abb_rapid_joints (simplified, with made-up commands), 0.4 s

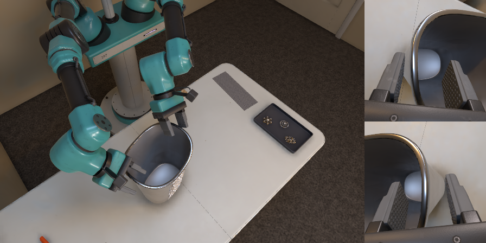R joints 13 60 26 17 66 138, 875 -441 266, 52 44 -74, 41 -88 -23, 50. L joints -30 72 36 142 -43 52, 820 -247 272, 67 -17 -72, 4 -97 26, 50. Camera 1149 -511 963, -41 36 -84, 65 76 1
T_ROB_R: MoveAbsJ [13.0,59.8,26.4,17.3,65.8,137.8], v10, fine, tool0;
T_ROB_R: g_MoveTo 50.0;
T_ROB_L: MoveAbsJ [-29.8,71.6,36.2,142.4,-42.6,51.6], v10, fine, tool0;
T_ROB_L: g_MoveTo 49.9;

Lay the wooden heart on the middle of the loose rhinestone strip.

T_ROB_R: MoveAbsJ [14.0,47.5,44.2,18.6,60.9,134.9], v200, fine, tool0;
T_ROB_L: MoveAbsJ [-30.6,59.8,54.6,138.9,-39.7,56.6], v200, fine, tool0;
T_ROB_L: g_MoveTo 59.6;
